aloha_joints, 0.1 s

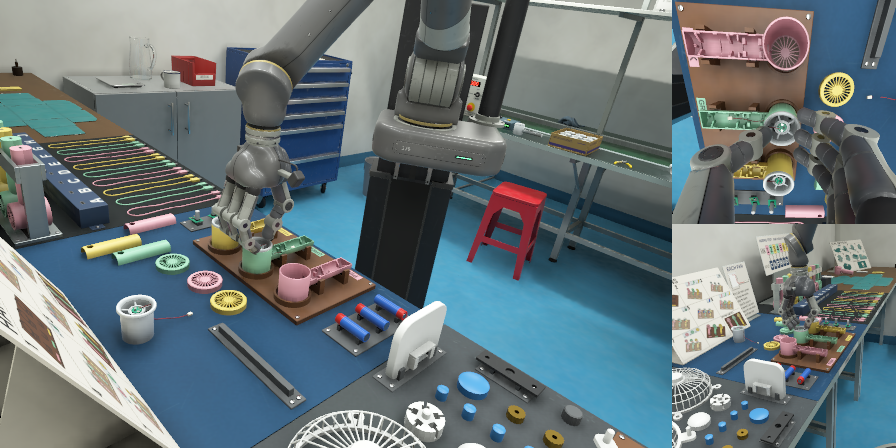R joints 2 38 -43 120 32 44 -50, 423 -281 90, 1 0 -100, 81 -59 0, 29, tips 0 -28 176, 30 25 178, 0 24 177, -30 25 178. Torso joints 810. Base. Camera 1206 -52 502, -90 -10 -42, -16 98 12
[0.031, 0.668, -0.743, 2.097, 0.559, 0.768, -0.870, 0.19, 0.000, -0.028, 0.176, 0.030, 0.025, 0.178, 0.000, 0.024, 0.177, -0.030, 0.025, 0.178, 0.810, 0.000, 0.000, 0.000]

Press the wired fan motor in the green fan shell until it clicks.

[0.013, 0.649, -0.764, 2.097, 0.522, 0.792, -0.852, 0.21, 0.000, -0.028, 0.176, 0.030, 0.026, 0.178, 0.000, 0.027, 0.180, -0.030, 0.025, 0.178, 0.810, 0.000, 0.000, 0.000]
